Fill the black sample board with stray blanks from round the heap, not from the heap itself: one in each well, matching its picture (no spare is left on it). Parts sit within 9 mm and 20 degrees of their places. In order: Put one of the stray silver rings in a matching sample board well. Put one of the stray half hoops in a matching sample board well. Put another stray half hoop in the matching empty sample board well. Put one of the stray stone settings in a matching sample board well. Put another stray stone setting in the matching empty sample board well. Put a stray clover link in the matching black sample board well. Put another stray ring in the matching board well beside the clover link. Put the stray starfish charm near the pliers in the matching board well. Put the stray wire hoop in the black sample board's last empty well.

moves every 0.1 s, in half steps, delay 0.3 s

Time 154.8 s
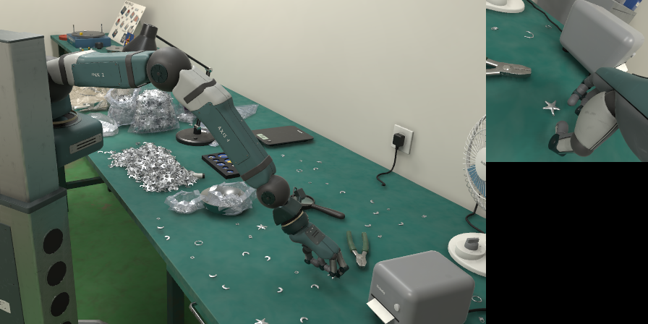C523 R554670506519596520576499435018t517524606i517570607m507544574e460561534

R522502511483474509500
R524504511482472511500
R524508511482470511500
R520514510483472509500
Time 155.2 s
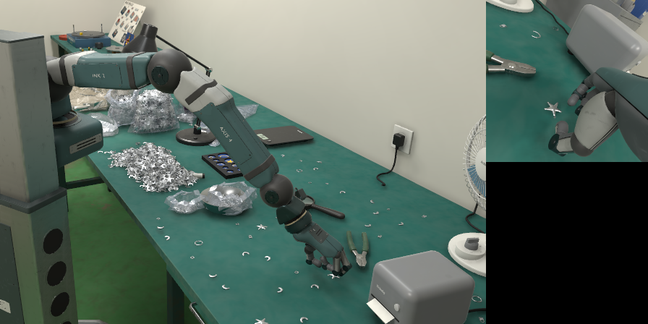C523 R556670507516597517580497440018t517524606i517570607m507544574e460562535

R513518506488482507500
R506518502495490503500
R502514501
R501510502500500500500
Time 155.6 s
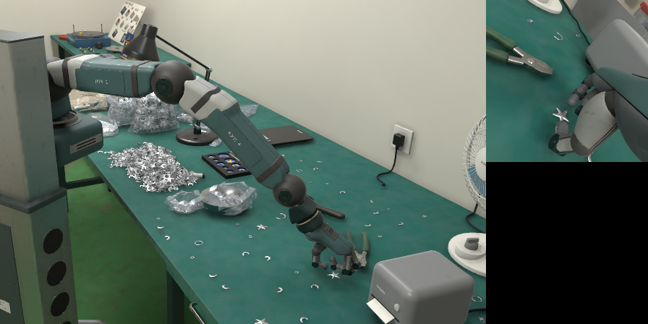C523 R560673508504600505592498460018t517524606i517570607m507544574e462569536

R499506502
hold
Rt501504500i501495500
Rt501504501
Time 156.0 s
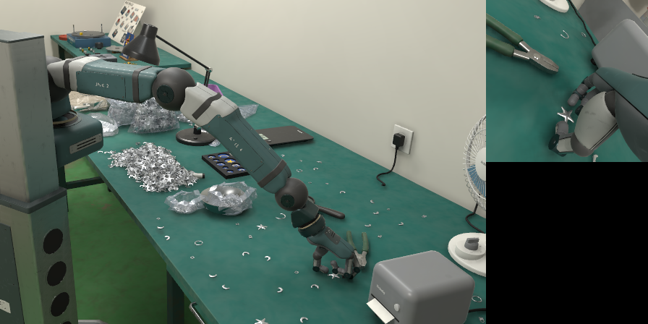C523 R561675509503600504593498462018t516524606i517570607m507544574e462573537

hold
Ri500495500
Rt500502500
Rt500503500i500495500
Rt501504500i501495500
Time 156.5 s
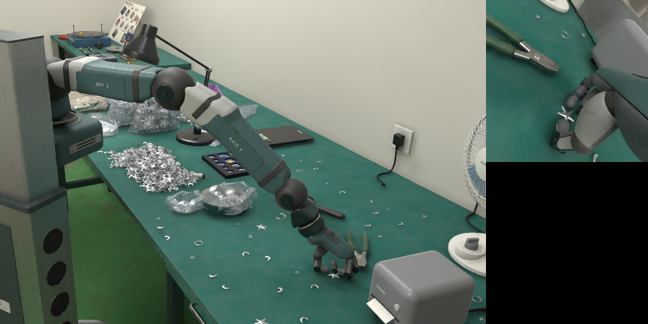C523 R561675509503600504593498462012t517527606i518565607m507544574e462573537

Rt501504500i501495500
Rt501504500i501495500
Rt500504500i500495500
Ri500496500
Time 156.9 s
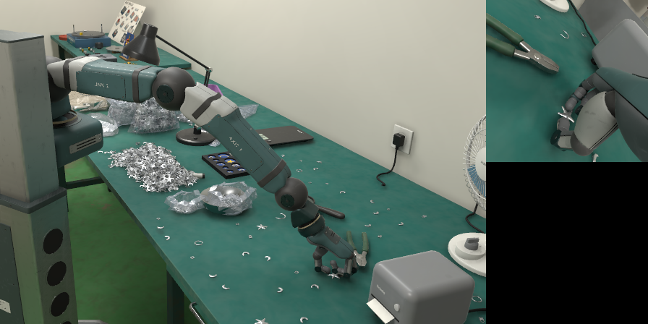C523 R561675509503600504593498462008t517529606i518560608m507544574e462573537

Rt500500499i500499499
Rt500502498i500498498m500500497
hold
Rt500503499i500496499m500500497
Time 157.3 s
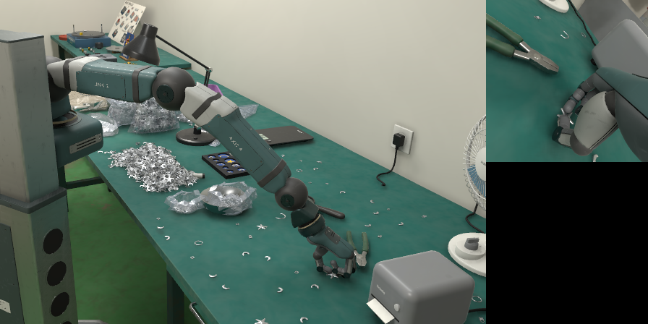C523 R561675509504600504593498462002t518533607i519555608m507544574e462573537

Ri501496499m500500497
hold
Ri501496498m500500497
hold
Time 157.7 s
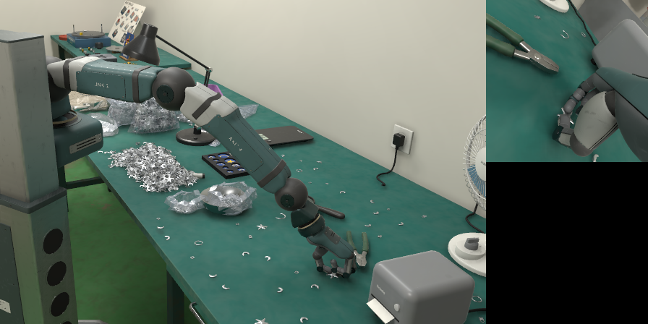C523 R561675509504600504593498462001t518534606i519556608m507544571e462573537

R500504500m500500497
hold
R500502500m500500497
R500500500
hold
R500498500
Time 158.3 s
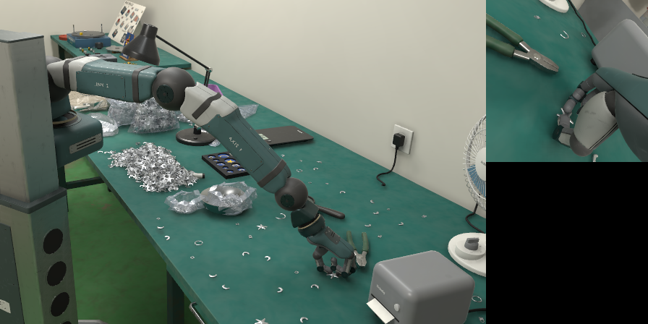C523 R561675509504600504593498462001t518534606i519556608m507544566e462573537

hold
R500496500
hold
R500494500
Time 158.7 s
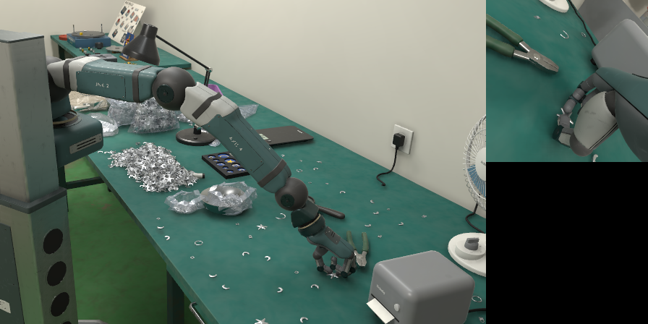C523 R561675509503600504593498462001t518534607i519556608m507544564e462572537

R500492500
R500488500
R500484500
R500488500
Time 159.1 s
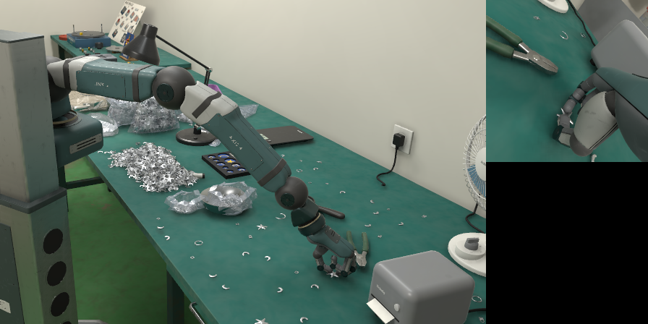C523 R561675509503600504593498462001t518534607i519556608m507544564e462572537

hold
hold
hold
R494484513500498500500
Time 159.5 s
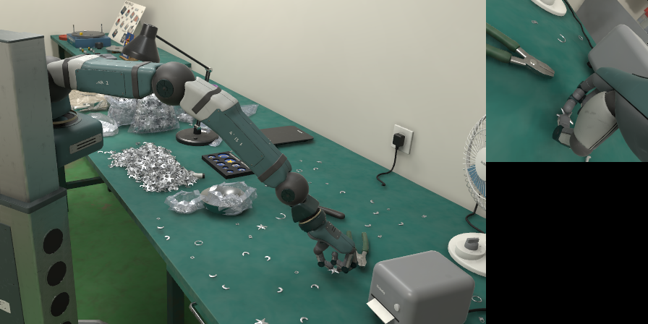C523 R561672509504600504593498462001t518534607i519556608m507544564e462570537

R489470530498494499500m500500501
R483464558496486501500i500497498
R476470581493480502500
R470474593491476503500m500500501
